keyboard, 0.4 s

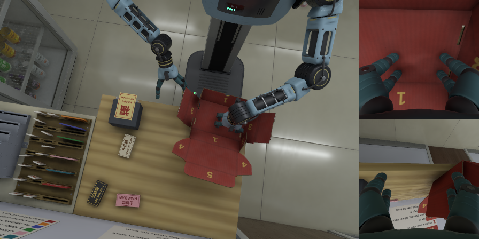R -35 1008 347, 17 78 -61, 98 -15 8, 112, tips 18 -66 131, 19 66 131, -19 65 132, -19 -66 131. L 214 1054 207, 0 100 0, 96 0 -27, 71, tips 18 44 129, 19 -43 129, -19 -42 129, -19 43 129. Base. Camera 1919, 0 98 22, 100 0 0

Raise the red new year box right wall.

R> d66 r23 s26 i4 q2 j7 L> x15 thumb 1 -2 1
